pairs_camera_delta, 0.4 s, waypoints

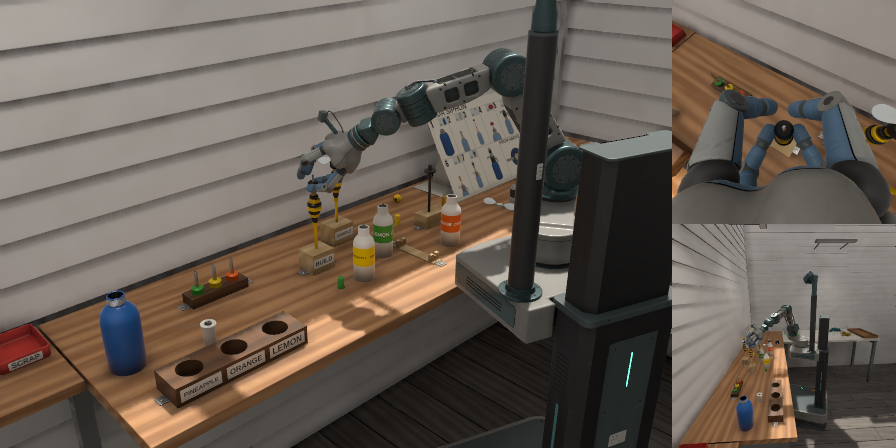R -66 -116 1739, -71 51 49, 67 26 69, 34, tips 0 -25 155, 21 0 154, 0 28 157, -28 0 156. Base. Camera 859, -3 -91 -41

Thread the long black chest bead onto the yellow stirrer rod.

position x=-2 y=-1 z=+0 grip=-15 thumb thumb_x=+0 thumb_y=-1 thumb_z=+0 index index_x=+2 index_y=+0 index_z=+1 middle middle_x=+0 middle_y=-6 middle_z=-2 ring ring_x=+5 ring_y=+0 ring_z=-2 | base forward=+0 left=+0 turn_left=+0.0
